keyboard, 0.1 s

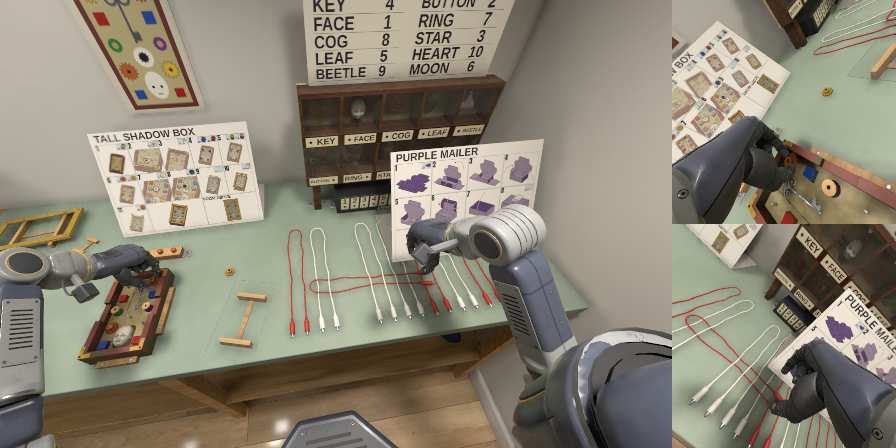R 181 475 333, 0 100 0, -31 0 95, 24, tips 15 19 124, 15 74 125, 7 43 74, -10 40 66, -21 39 59. L -462 570 342, 3 100 7, -44 8 -90, 2, tips 15 -34 124, 16 -58 124, 7 -44 66, -10 -42 59, -22 -41 53. Base. Camera 619, 0 74 68, 100 0 0

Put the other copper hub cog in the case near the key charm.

L> x2
